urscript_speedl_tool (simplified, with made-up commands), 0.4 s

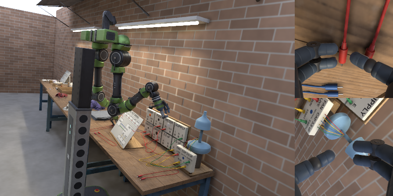R 198 388 1516, 64 66 40, 4 -55 83, 25, tips 0 -21 130, 12 20 131, -12 20 131. L -253 798 2328, 11 99 13, -75 -1 67, 16, tips 0 17 129, 12 -17 130, -12 -16 130. Base. Camera 808, 2 19 98, 99 -13 0

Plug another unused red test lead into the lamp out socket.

right: speedl(in_tool([0.000, 0.000, 0.000, 0.00, 0.00, 0.00]), a=5)
right: rq_move(205)
right: set_thumb([0.000, 0.000, 0.000])
right: set_index([0.000, 0.000, 0.000])
right: set_middle([0.000, 0.000, 0.000])
left: speedl(in_tool([0.002, -0.001, 0.015, 0.00, 0.00, 0.00]), a=5)
left: rq_move(220)
left: set_thumb([0.000, 0.000, 0.000])
left: set_index([0.000, 0.000, 0.000])
left: set_middle([0.000, 0.000, 0.000])
set_base([0.000, 0.000, 0.000])
